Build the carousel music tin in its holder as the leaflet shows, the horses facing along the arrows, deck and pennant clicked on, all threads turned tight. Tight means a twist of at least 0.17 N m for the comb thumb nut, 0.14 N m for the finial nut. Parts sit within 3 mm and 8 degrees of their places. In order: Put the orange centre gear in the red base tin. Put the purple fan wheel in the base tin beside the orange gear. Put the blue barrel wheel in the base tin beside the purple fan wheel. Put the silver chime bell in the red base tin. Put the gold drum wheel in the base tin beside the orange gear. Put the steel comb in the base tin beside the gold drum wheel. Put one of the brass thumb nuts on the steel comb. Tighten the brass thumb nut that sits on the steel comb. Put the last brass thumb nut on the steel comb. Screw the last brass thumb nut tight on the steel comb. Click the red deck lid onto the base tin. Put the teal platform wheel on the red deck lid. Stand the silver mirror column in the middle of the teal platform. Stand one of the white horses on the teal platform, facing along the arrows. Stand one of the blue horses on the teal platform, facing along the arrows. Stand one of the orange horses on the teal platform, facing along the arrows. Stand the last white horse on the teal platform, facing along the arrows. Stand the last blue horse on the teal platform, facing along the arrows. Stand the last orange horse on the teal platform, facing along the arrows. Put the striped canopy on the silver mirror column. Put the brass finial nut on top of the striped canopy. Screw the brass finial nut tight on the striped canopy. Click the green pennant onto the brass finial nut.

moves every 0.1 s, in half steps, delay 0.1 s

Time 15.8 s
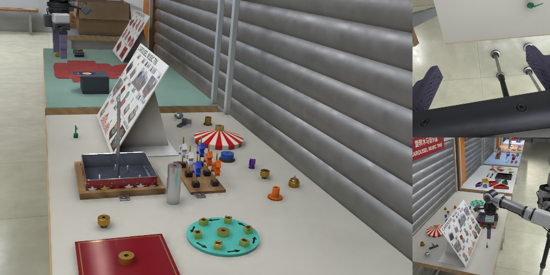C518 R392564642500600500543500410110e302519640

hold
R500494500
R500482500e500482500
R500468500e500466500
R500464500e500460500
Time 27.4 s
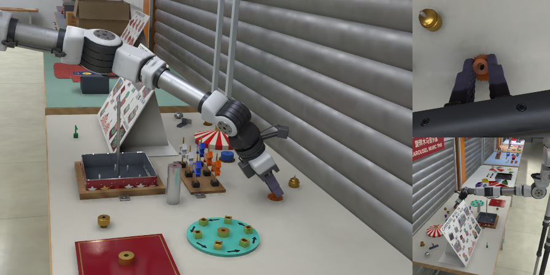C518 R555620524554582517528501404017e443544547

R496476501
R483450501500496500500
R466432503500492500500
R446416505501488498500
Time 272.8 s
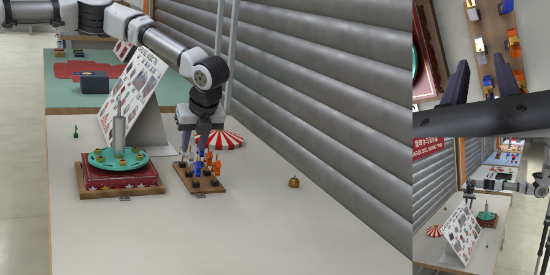C518 R501601540487590541595500530032e435524564

R494544519
R495536517
R497524512
R498514506
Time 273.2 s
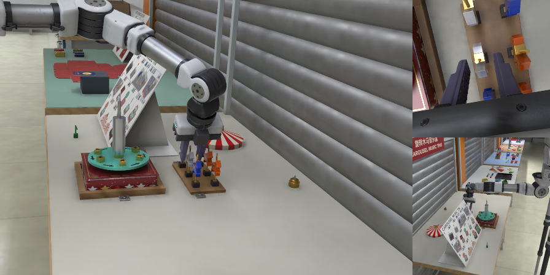C518 R500609543487590541595500530032e434527565

hold
R499502502
R500500500500500500468
hold
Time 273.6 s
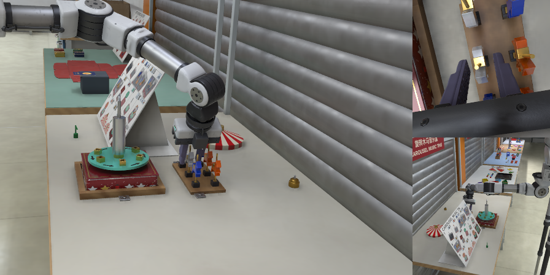C518 R500611544487590541595500530032e434528566

hold
hold
hold
hold
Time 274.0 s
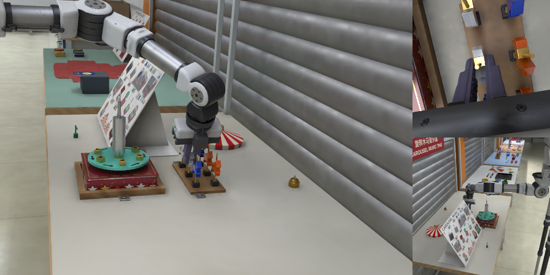C518 R500611544487590541595500530011e434528565

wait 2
R499494502
R499484502
R498470501500504500500
R493458502500508500500
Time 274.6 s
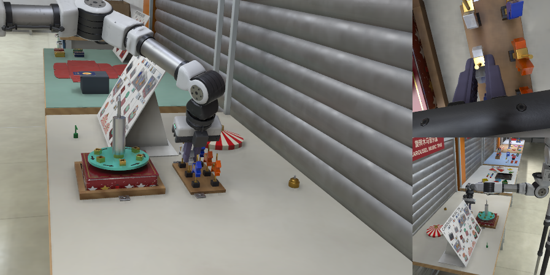C518 R500609544487590541595500530011e434527566

R480446505500520500500
R465436506500534500500
R447430512499548502500
R433428516499558502500
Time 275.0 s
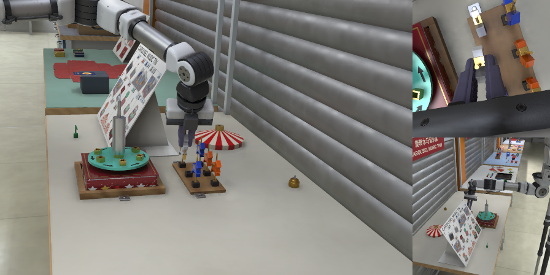C518 R495597545495590542599499513011e430519572

R422436517499562502500
R416444515498562501500e410442574
R417454513498562501500e403450570
R418464512500564500500e400464565
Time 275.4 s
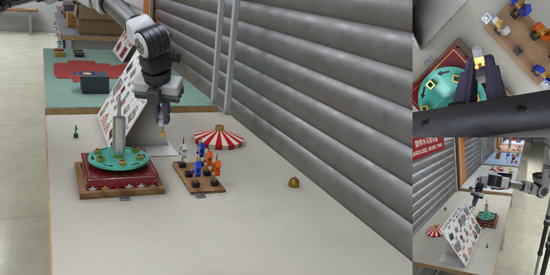C518 R481584549513591540596499471011e414505586

R423474509502564501500e402498565
R427482506502564501500e401508561
R435494502502562499500e404506551
R440504499501562498500
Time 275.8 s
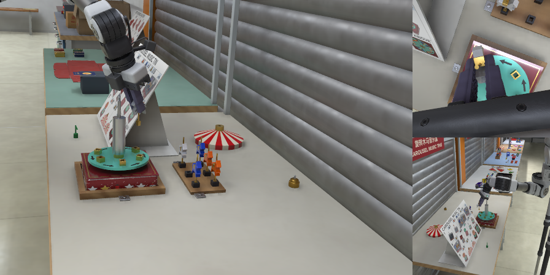C518 R466579551530590531573499432011e395502599

R447516495500560500500
R454528495499556502500
R464542494499544502500
R476546495498530501500
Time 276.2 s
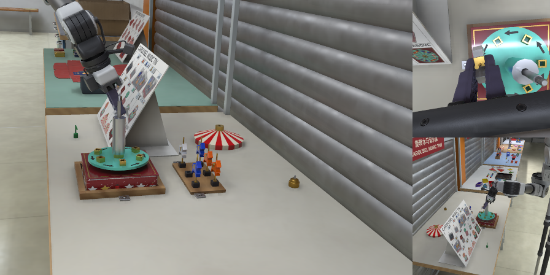C518 R455583550540590518541500409011e377503606

R488538497498516501500
R496526499
hold
R502504501
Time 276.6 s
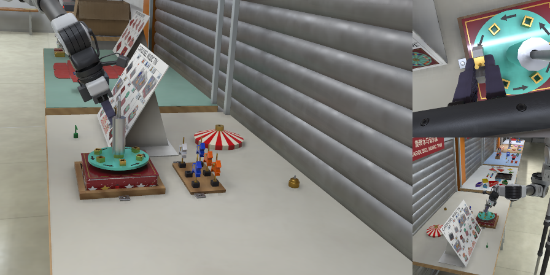C518 R453590550541590513531499405011e373507608

hold
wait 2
R500502500
R500506500502500501500
R500512500
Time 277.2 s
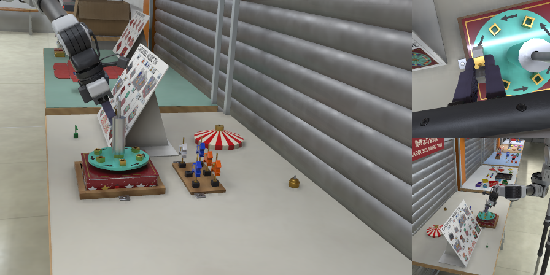C518 R453590550541590513531499405011e373507608

R500518500
R498522499
R500520500
R500516500
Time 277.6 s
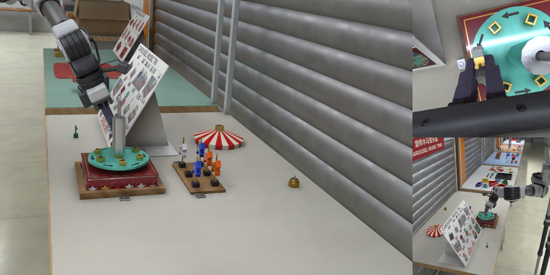C518 R453594550541590514531500405011e375509608

R500510500
hold
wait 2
R500500500500500500510
hold
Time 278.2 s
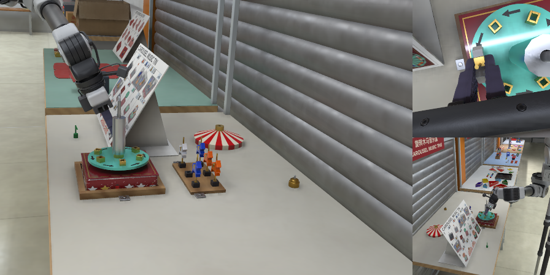C518 R453596550541590514531500405011e376511608

hold
hold
hold
hold
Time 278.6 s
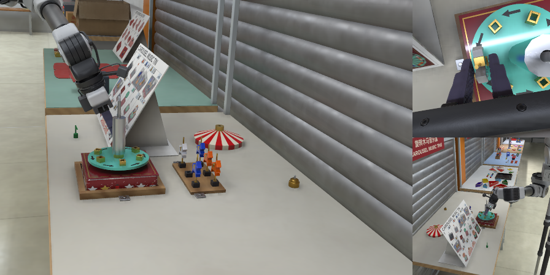C518 R453596550541590514531500405021e376511608

hold
hold
hold
hold
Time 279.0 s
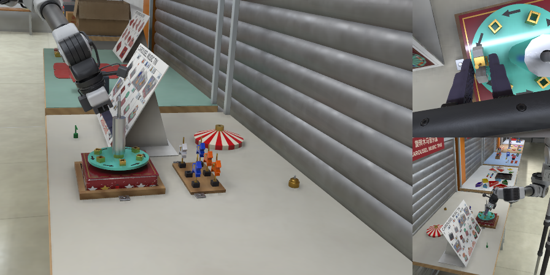C518 R453596550541590514531500405021e376511608

hold
hold
hold
hold
